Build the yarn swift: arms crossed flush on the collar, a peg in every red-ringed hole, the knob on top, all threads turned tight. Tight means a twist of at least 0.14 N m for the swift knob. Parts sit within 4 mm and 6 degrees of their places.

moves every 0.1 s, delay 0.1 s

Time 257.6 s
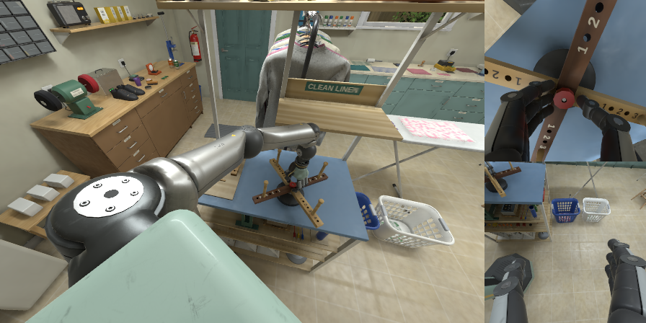C546 R651610186522573564597489479126t500425645i523574647m500574647r477574647e563537114 L568671377500600500442499581033t500526645i523476647m500475647r477477647e505579348 E542546

Lt500501500i500505500m500499500r500505500
Lt500495498i500502499m500505498r500503499
Lt500483493i500508497m500512496r500508497
Lt500472487i500513495m500517495r500512495
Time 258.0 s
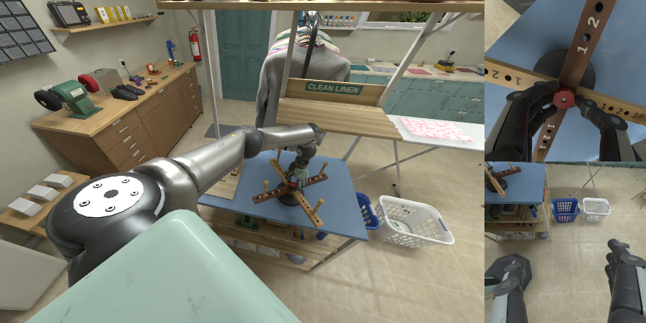C546 R651610186522573564597489479126t500425645i523574647m500574647r477574647e563537114 L568671377500600500442499581031t500523645i523482646m500475647r477481646e505579348 E542546

L499499500500512500500t500471486i500513495m500519494r500512495
L500499499500533500500m500521494r500509497
L501498498499547500500t500475488i500505499m500524493
L500498497499552500500t500478490i500503500r500501501
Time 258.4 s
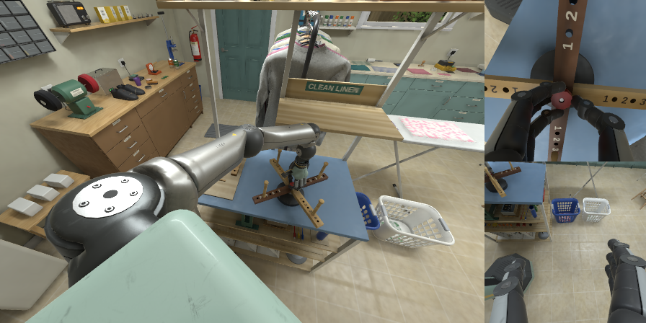C546 R651610186522573564597489479126t500425645i523574647m500574647r477574647e563537113 L568671378500600500470500595027t500517643i523492642m500473647r477493642e505578348 E542546

L500498497500553500500t500480491i500501500m500524493r500499501
L499499497500553501500t500481492m500523494r500498501e505488499
L499499497500553501500t500483493i500499500m500521494r500498501
L498499497500553500500t500484494r500497501
